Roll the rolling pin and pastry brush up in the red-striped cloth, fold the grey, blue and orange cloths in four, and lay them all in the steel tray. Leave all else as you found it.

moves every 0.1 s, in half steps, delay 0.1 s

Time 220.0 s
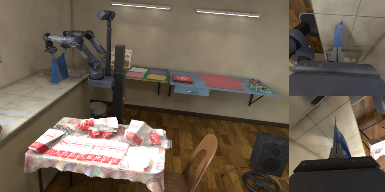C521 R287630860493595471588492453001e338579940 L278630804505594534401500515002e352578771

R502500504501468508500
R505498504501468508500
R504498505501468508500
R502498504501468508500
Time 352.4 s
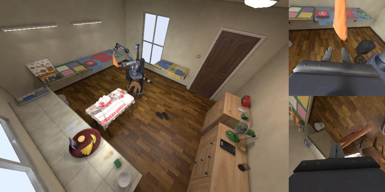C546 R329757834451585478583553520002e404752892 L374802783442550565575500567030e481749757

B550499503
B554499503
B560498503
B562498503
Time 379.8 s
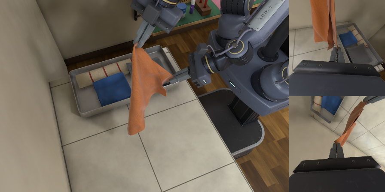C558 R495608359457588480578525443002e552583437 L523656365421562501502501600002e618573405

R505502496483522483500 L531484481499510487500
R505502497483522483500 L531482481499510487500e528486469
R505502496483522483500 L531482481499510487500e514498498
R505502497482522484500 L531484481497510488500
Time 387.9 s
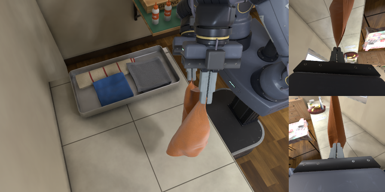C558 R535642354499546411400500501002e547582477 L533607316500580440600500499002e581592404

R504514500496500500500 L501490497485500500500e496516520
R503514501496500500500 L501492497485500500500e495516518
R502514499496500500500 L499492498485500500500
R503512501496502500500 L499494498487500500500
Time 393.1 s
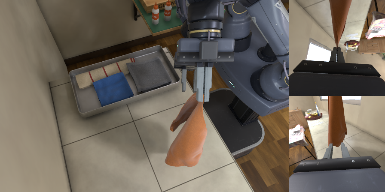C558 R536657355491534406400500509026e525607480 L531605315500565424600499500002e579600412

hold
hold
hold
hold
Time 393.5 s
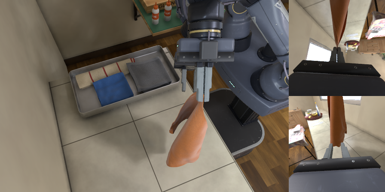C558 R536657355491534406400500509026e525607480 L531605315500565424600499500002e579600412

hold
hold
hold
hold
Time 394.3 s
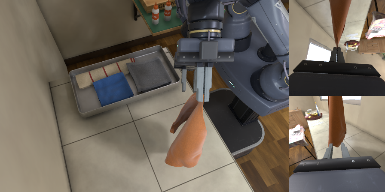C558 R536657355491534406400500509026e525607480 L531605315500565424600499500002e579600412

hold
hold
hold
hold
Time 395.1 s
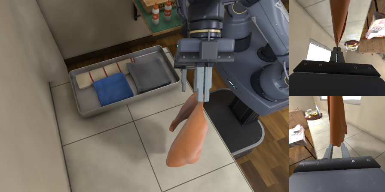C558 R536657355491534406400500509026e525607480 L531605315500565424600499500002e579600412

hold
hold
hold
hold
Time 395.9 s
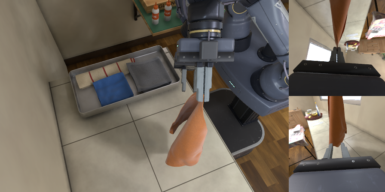C558 R536657355491534406400500509026e525607480 L531605315500565424600499500002e579600412

hold
hold
hold
hold
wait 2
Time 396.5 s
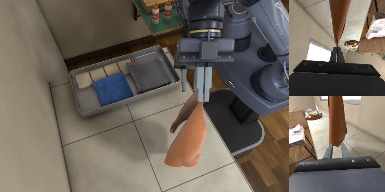C558 R536657355491534406400500509026e525607480 L531605315500565424600499500002e579600412

hold
hold
hold
hold
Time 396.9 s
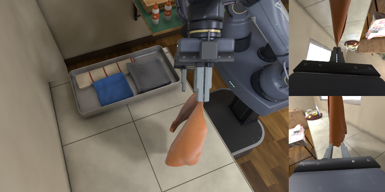C558 R536657355491534406400500509026e525607480 L531605315500565424600499500002e579600412

hold
hold
hold
hold
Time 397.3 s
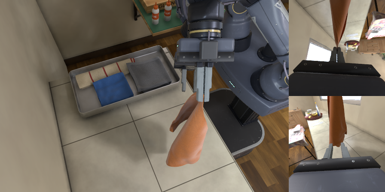C558 R536657355491534406400500509026e525607480 L531605315500565424600499500002e579600412

hold
R491498509503490501504 L503500505503508501500
R480498518505478502500 L504502514503514501500
R475500523505472502500 L506502517503518501500
R477502522505472502500 L505502515504518498500
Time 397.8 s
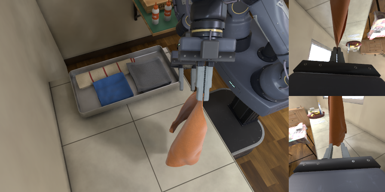C558 R533657358501536407400499499029e527607485 L531605317495565425600500493002e583597415

R478500519505472502500 L504502514504518498500
R480500518505474502500 L504502514504516498500
R482502517505474502500e491516504 L505502515504516500500
R483502517505472502500 L505502515504518500500
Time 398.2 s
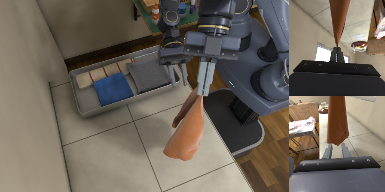C558 R528658362519540410402498478030e526609488 L532606320486568428598499480002e590594417

R486500513506472499500 L505502515504518500500
R487500510507472501500 L504502514504518500500
R491502509505472502500 L506502513504516498500
R493502508505472502500 L504502514504516498500
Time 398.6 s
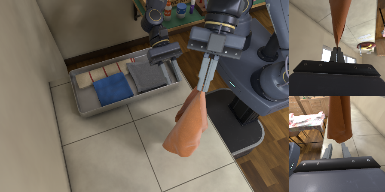C558 R524658365537544418409499458030e524612485 L532606323476570432594500467002e596590418

R494502505505472502500 L504502514504518500500
R496500502505474502500 L504502514504518500500
R497500499504476500500 L506500513504516498500
R497502499503476501500 L505500515504516498500
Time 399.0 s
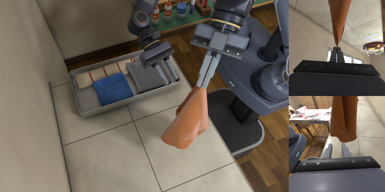C558 R522659366554547430421500439030e521615477 L532607327468572439589500454002e603586418

R498502496501476502500 L504502514504514498500
R500502496502476504500 L504502514501514497500
R500504496502478504500 L504502514501516497500
R500504496501478502500 L506502513504516498500
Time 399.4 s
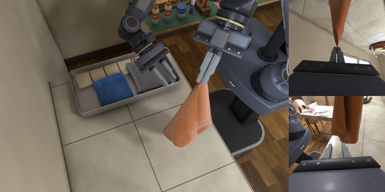C558 R521659366563549440432500427030e518618469 L533608330463573443584499445002e608583417

R500504496501478502500 L506502513504514498500
R501506493501476502500 L504500514504514498500
R503506492501476502500 L504500514504516498500e531478481
R505506491502476504500 L506502513504516498500e539472471
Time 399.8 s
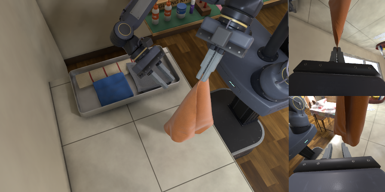C558 R521661364572550452445499416030e517623459 L533608332459575449577500437002e614579414

R507506490503478503500 L506502513503516497500e542472467
R506508489503478501500 L504500514501514497500e539474464
R506508489501478502500 L503500512502514499500e536476463
R508508485501478502500 L503502512504514498500e532480465
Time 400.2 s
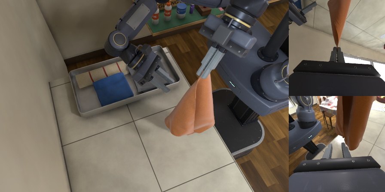C558 R522663362579552466460500408030e517627447 L534609335454577455569499428002e624574407

R512506483501478502500 L503502512504512498500e524484471
R512508483502478504500 L501500511502510499500e515490480
R508504490501486502500 Le508494488
hold
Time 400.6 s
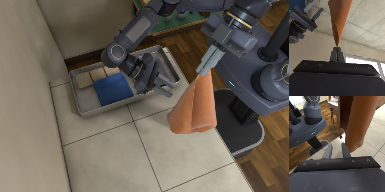C558 R523664359582553479476500403030e520631435 L534609337452578461563500423002e628571403

L502498504
hold
hold
hold
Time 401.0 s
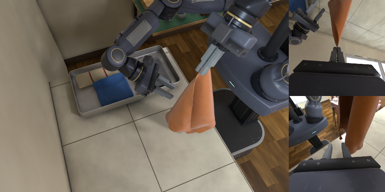C558 R523664359582553480476500403030e520631435 L533609338452578461563500423002e628571403

hold
R500498500
hold
R502500499
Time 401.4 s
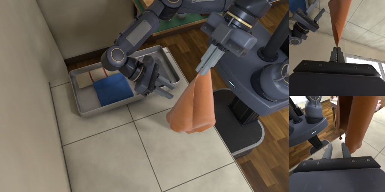C558 R523664359582553480476500403030e520631434 L533609338452578461563500423002e628571403

hold
hold
hold
hold
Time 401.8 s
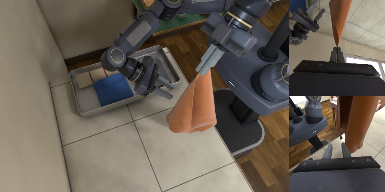C558 R523664358582553480476500403030e520631434 L533609338452578461563500423002e628571403

hold
hold
hold
hold
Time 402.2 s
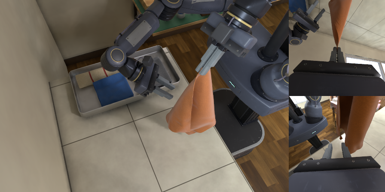C558 R523664358582553480476500403030e520631434 L533609338452578461563500423002e628571403

hold
hold
hold
hold
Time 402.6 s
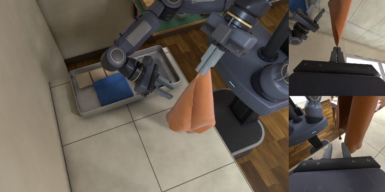C558 R523664358582553480476500403030e520631434 L533609338452578461563500423002e628571403

hold
hold
hold
hold
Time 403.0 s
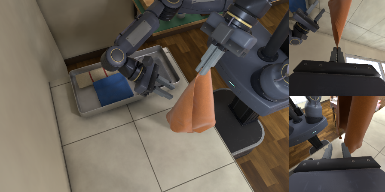C558 R523664358582553480476500403030e520631434 L533609338452578461563500423002e628571403

R513502494500500500496
R522504485
R527506483
R528508485
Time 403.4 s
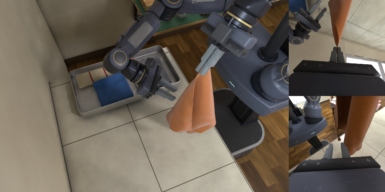C558 R527665356582553480476500403026e520631434 L533609338452578461563500423002e628571403

R526508486
R525508488
R526510490
R524510491
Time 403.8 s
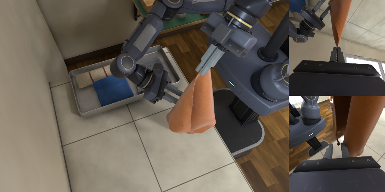C558 R532668353582553480476500403026e520630434 L533609338452578461563500423002e628571403

R523510492e497508499
R523512494e497508503
R526514494e497504503
R527514496e497502503
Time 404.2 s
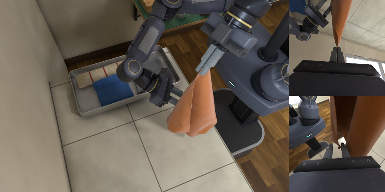C558 R537671351582553480476500403026e520631434 L533609338452578461563500423002e628571403

R525514497e497504503
R522514499
R513508500
hold
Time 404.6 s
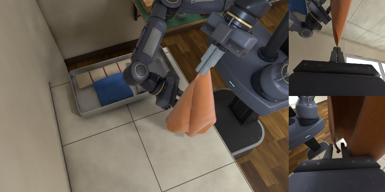C558 R541674351582553480476500403026e519632435 L533609338452578461563500423002e628571403

hold
hold
hold
hold
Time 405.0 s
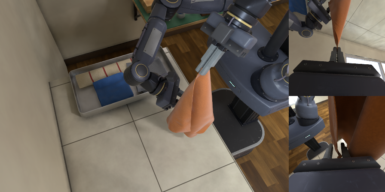C558 R541673351582553480476500403026e519632435 L533609338452578461563500423002e628571403

hold
hold
hold
hold
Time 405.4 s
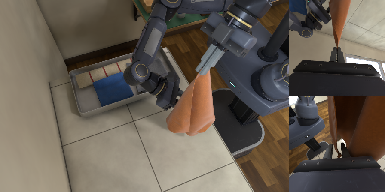C558 R541673351582553480476500403026e519632435 L533609338452578461563500423002e628571403

hold
hold
hold
hold
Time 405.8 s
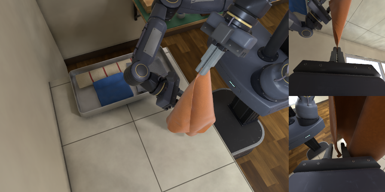C558 R541673351582553480476500403026e519632435 L533609338452578461563500423002e628571403

hold
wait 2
R496494502
R492490502
R492490502
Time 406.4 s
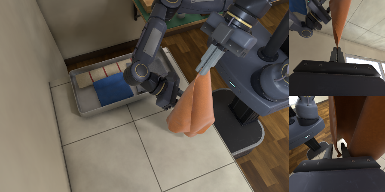C558 R540673351582553480476500403026e520631435 L533609338452578461563500423002e628571403

R494492501
R496494502
hold
hold
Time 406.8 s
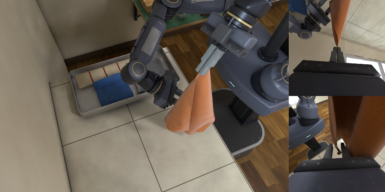C558 R539672351582553480476500403026e520631435 L533609338452578461563500423002e628571403

R503500501500500500474
hold
hold
hold
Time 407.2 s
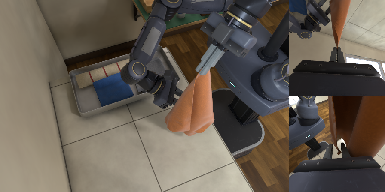C558 R539672351582553480476500403013e520631435 L533609338452578461563500423002e628571403

hold
hold
hold
hold
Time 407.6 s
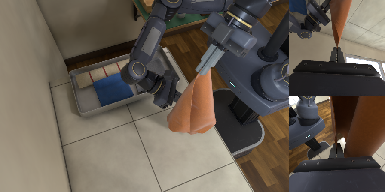C558 R539672351582553480476500403002e520631435 L533609338452578461563500423002e628571403

hold
hold
hold
hold
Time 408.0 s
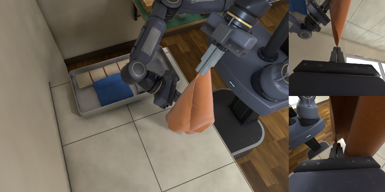C558 R539672351582553480476500403002e520631435 L533609338452578461563500423002e628571403

hold
hold
hold
hold
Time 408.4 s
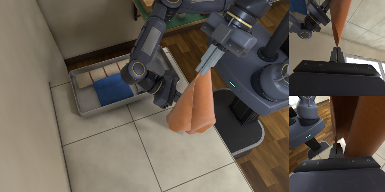C558 R539672351582553480476500403002e520631435 L533609338452578461563500423002e628571403

hold
hold
hold
hold
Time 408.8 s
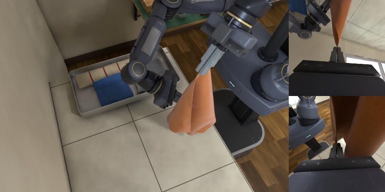C558 R539672351582553480476500403002e520631435 L533609338452578461563500423002e628571403

hold
hold
hold
hold
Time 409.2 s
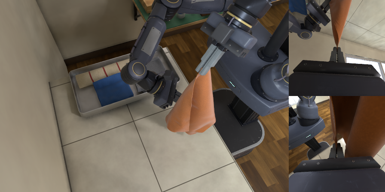C558 R539672351582553480476500403002e520631435 L533609338452578461563500423002e628571403

hold
hold
hold
hold
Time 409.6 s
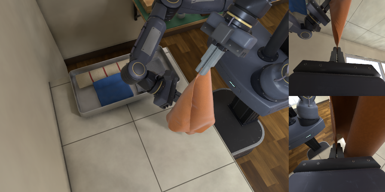C558 R539672351582553480476500403002e520631435 L533609338452578461563500423002e628571403

hold
hold
hold
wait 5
R487492500500508504500 L505496491502494499500
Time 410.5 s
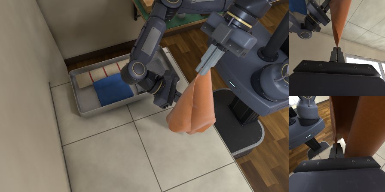C558 R539672351582553480476500403002e520631435 L533609338452578461563500423002e628571403

R471484500502516508500 L508492483505486496500
R468482502504520509500 L509492481505482496500
R472482502504520509500 L509494481505482496500
R475480503504520509500 L508494479505482496500
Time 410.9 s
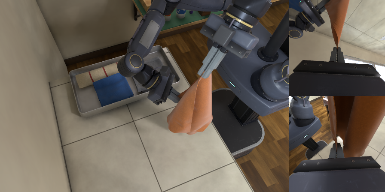C558 R532668351576558471464501407002e519626439 L535608333459581458572501431002e622572403

R478480506504520509500 L510496478505482496500
R483480506502520510500 L510498480503482497500
R485478507502520510500 L510498480504482498500
R487478506503520507500 L510498478505482497500e459512501
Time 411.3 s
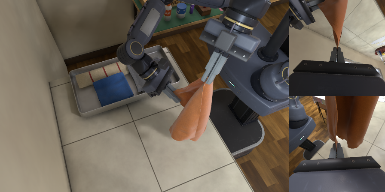C558 R527664352565565461448500414002e520619446 L536608328468584456582501443002e616573403

R492478506503522507500 L510498478505484496500e452516505
R495478509505524511500 L508500479505484497500e458512500
R499478512509524514500 L510502478507484501500
R506476513509526515500 L511504477509486500500
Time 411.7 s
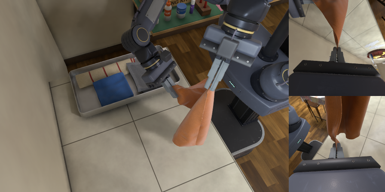C558 R526659354552572453434499425002e523609453 L538608323475586456588502453002e608575402

R512474516509526515500e530444537 L510506478509486500500
R516474521509526515500 L510508478509486500500
R519474522509528514500 L509510476509486500500
R521474521509528514500 L511510475509486500500
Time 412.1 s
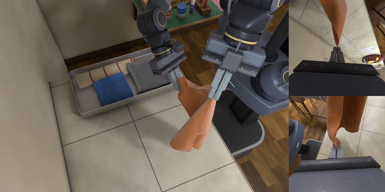C558 R529654358535579450422496438002e532596461 L539610318479589460592504461002e604575398

R524472522509526515500 L511512477509486500500
R524472522511526515500 L510514478509484500500
R523472520510526513500 L509514481507486501500
R518474516509526514500 L507514481507486501500
